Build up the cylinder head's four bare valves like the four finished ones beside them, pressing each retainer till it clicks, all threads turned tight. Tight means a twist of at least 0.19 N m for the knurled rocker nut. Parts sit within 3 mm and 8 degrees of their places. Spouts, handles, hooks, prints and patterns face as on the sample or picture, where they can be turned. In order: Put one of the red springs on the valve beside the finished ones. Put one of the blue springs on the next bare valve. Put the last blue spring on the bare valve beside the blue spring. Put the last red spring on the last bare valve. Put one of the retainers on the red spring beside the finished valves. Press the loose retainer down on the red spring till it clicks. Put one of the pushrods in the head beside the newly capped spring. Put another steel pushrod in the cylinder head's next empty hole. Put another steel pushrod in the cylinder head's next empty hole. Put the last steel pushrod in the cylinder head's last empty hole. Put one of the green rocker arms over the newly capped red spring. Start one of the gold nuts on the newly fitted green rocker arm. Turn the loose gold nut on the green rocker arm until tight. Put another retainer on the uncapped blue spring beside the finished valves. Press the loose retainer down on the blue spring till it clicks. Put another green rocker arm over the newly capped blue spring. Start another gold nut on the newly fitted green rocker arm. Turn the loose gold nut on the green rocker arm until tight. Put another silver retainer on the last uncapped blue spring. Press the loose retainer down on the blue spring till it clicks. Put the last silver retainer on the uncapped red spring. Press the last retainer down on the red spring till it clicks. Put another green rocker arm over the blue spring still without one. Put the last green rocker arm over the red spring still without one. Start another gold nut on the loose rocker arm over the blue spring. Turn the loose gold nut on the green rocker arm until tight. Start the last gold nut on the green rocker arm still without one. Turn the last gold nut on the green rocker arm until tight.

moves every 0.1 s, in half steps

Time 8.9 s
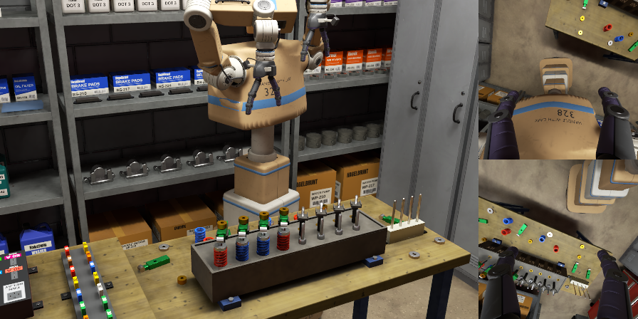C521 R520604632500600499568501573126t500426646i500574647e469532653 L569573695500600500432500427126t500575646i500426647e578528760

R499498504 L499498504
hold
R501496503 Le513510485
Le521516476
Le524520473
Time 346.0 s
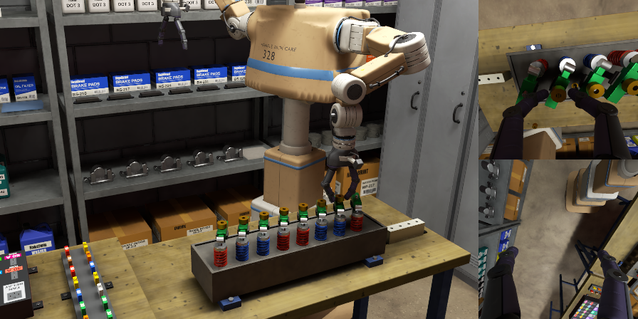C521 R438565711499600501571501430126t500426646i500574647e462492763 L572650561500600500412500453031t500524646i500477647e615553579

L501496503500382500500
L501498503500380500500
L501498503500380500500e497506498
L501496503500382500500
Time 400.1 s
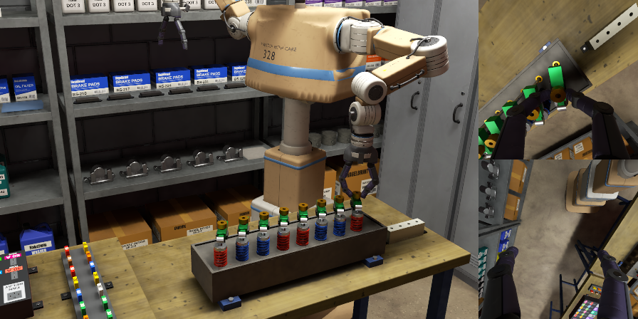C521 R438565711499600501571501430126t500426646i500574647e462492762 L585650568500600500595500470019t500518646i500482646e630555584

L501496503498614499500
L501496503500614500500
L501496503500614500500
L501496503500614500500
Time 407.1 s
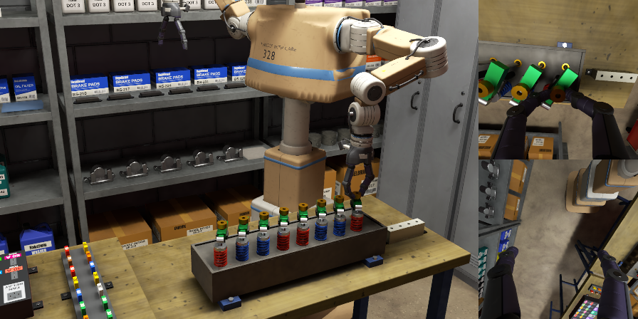C521 R438565711499600501571501430126t500426646i500574647e462492762 L585651568500600500589500546017t500517645i500483646e630556584

L499494502500614500500t500457468e495492497
L499494502500616500500t500457469
L499494502500612500500
L498494503500612500500
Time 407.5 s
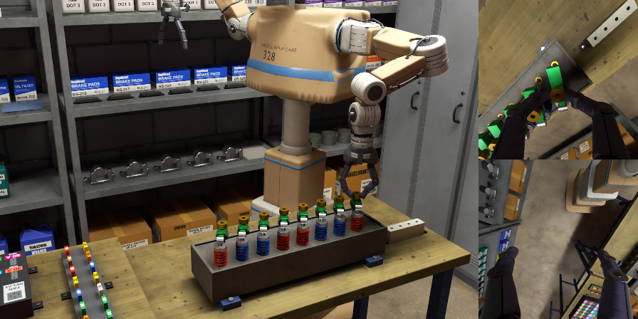C521 R438565711499600500571501430126t500426646i500574647e462493762 L585651568500600500597500474017t500516645i500483646e630555583

L499494504500616500500
L499494504500614500500e492490494
L499494504500614500500
L499494504498614499500
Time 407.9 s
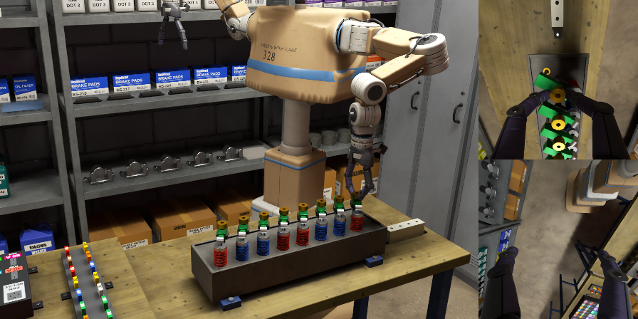C521 R438565711499600501571501430126t500426646i500574647e462493762 L585651568500600500537500407017t500517645i500483646e629554583

L499494504498616499500
L499494504500616500500
L501494503500610500500
L502494504498600499500e493492495
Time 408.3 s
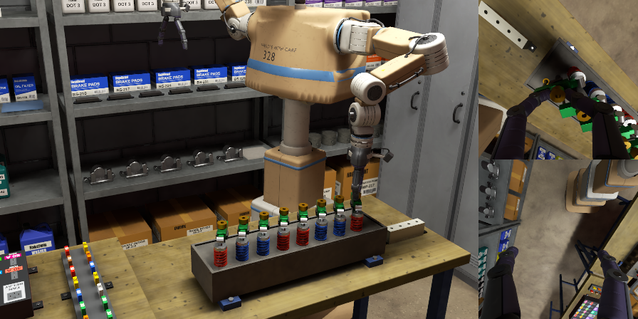C521 R438565711499600501571501430126t500426646i500574647e462493762 L585651568500600500455500411017t500516645i500483646e629554583

L502494504498586499500
L501494503500574500500
L502494504500564500500
L502494504500556500500
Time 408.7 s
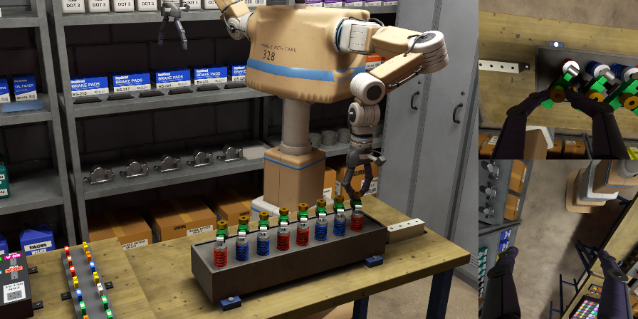C521 R438565711499600501571501430126t500426646i500574647e462492763 L585651568500600500414500448017t500517645i500483646e628553583

L502494504500550500500
L502494504500542500500
L502494504500536500500
L502494504500522500500
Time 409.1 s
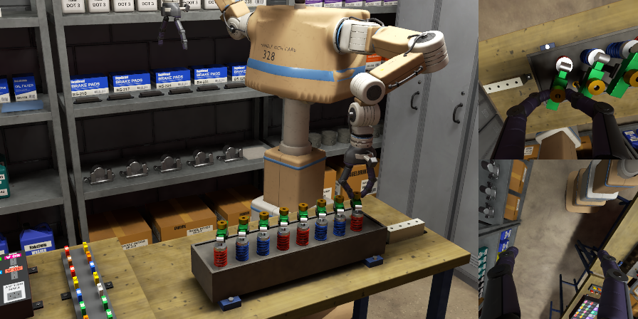C521 R438565711499600501571501430126t500426646i500574647e462492763 L585651568500600500402500478017t500517645i500483646e628553583

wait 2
Lt500466479i500548465
L502496504t500487495i500520492
Lt500501500i500499500
Lt500503500i500497500
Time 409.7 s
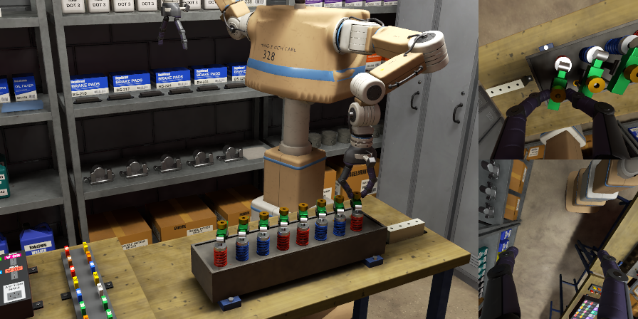C521 R438565711499600500571501430126t500426646i500574647e462492763 L585651568500600500402500481020t500518645i500482646e628553583

Lt500504500i500496500
Lt500517500i500483500
Lt500524500i500479500
Lt500516500i500484500
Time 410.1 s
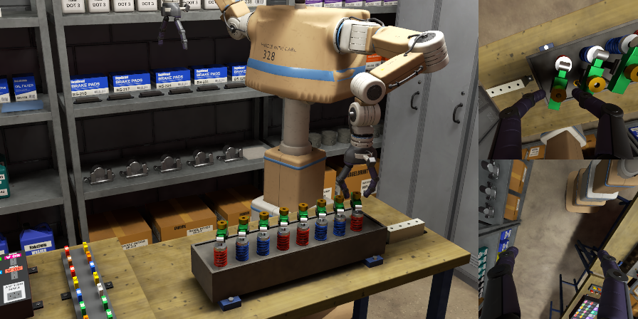C521 R438565711499600500571501430126t500426646i500574647e462492762 L585651568500600500402500481042t500530646i500472647e628553583

Lt500506500
Lt500499500
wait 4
L501494503
L501492503
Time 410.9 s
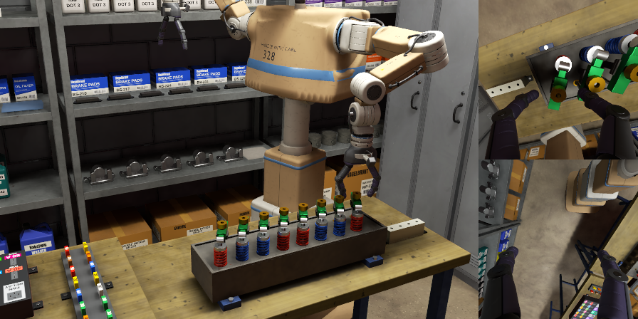C521 R438565711499600501571501430126t500426646i500574647e462492762 L585651568500600500402500481063t500540646i500460646e628553583

L501488503
L501474503
L499458502
L501438503
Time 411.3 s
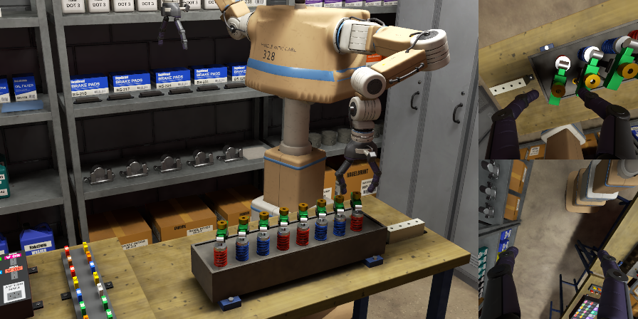C521 R438565711499600501571501430126t500426646i500574647e462492762 L585646568500600500402500481063t500540646i500460646e630551584

L501428503
L501436503e505474503
L501456503
L501476503
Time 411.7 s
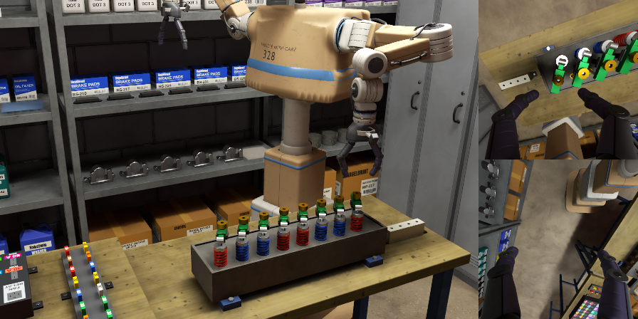C521 R438565711499600501571501430126t500426646i500574647e462492762 L585634568500600500402500481063t500540646i500460646e632547585

L501490503
hold
hold
L501498503
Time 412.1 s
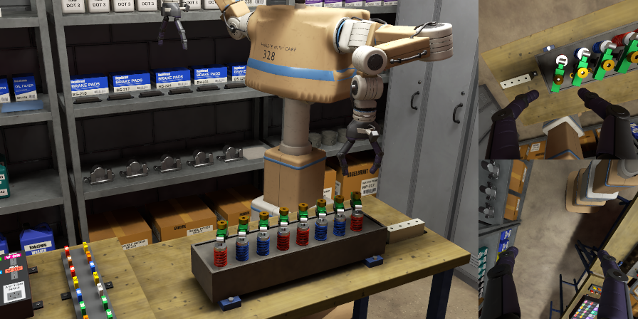C521 R438565711499600501571501430126t500426646i500574647e462492762 L585633568500600500402500481063t500540646i500460646e632547585

hold
hold
hold
hold
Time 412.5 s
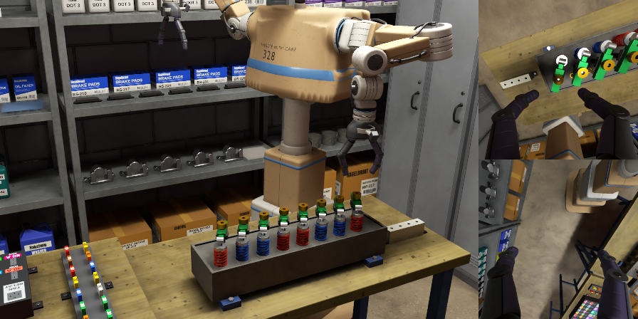C521 R438565711499600500571501430126t500426646i500574647e462492762 L585633568500600500402500481063t500540646i500460646e632547585

hold
hold
hold
hold
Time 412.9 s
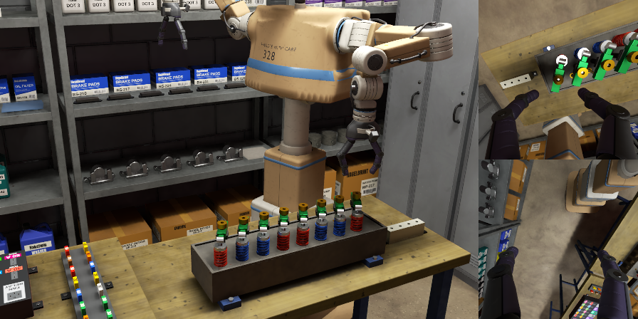C521 R438565711499600500571501430126t500426646i500574647e462492762 L585633568500600500402500481063t500540646i500460646e632547585

done
